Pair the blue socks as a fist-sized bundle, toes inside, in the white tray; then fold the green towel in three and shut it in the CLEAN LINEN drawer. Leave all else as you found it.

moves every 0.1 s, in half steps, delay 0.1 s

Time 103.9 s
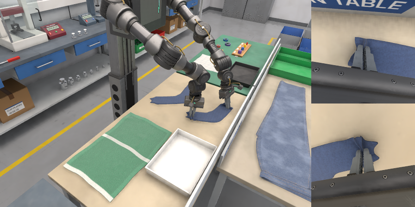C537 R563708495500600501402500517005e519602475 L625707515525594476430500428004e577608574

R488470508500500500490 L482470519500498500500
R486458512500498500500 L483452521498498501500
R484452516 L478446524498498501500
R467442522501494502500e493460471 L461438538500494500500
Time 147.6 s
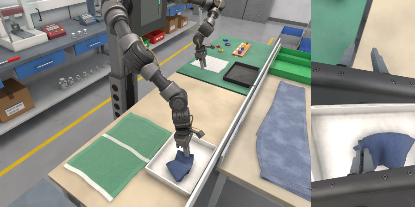C537 R545696412521595478460488409005e487589445 L597680596530594484452500412040e613587651

R490460478487500506500e495472489
R489466473487500506500e496472493
R491480482
R496492493497500502500
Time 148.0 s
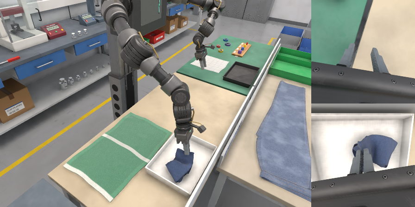C537 R543689407517594471460480410005e486584444 L597680596530594484452500412040e613588651

hold
hold
hold
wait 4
R508518516505500497500
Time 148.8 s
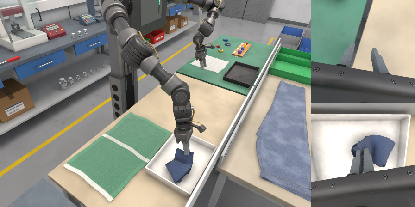C537 R543689407517594471460479411005e486584444 L597680596530594484452500412040e613588651

R517538532511500495500
R520550542513500494500
R520550542513500494500
R517552539513500494500
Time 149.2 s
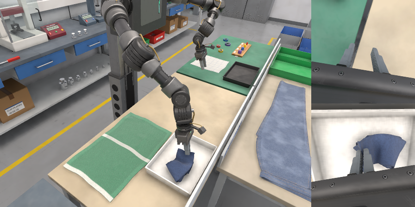C537 R546697413520595477460487409005e488591447 L597680596530594484452500412040e613588651

R514548536513500494510
R512534528509500496508
R508516519503500498522
R507504514
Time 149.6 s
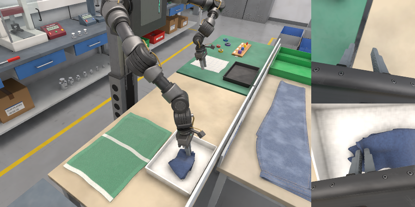C537 R549705420523596484459495409013e490597450 L597680596530594484452500412040e613588651

R506502516500500500521
R504500514
R505496511
R506480508
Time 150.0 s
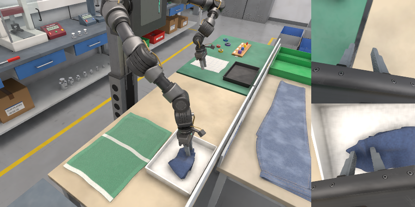C537 R550705423523596484459495409034e491596450 L597680597530594484452500412040e613588651

R503464512
R493450522
R483448528
R483464521
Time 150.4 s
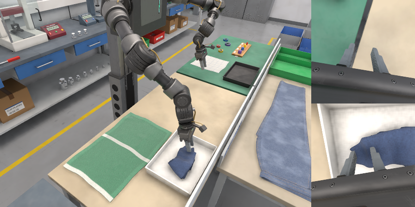C537 R550698426523596484459495409034e486589445 L597680596530594484452500412040e613588651

hold
hold
hold
hold
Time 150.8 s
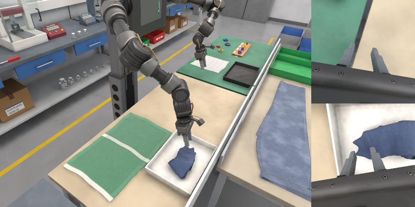C537 R548695428523596484459495409034e485588444 L597680596530594484452500412040e613588651

hold
R504518495500500500490
R511538491
R511550491
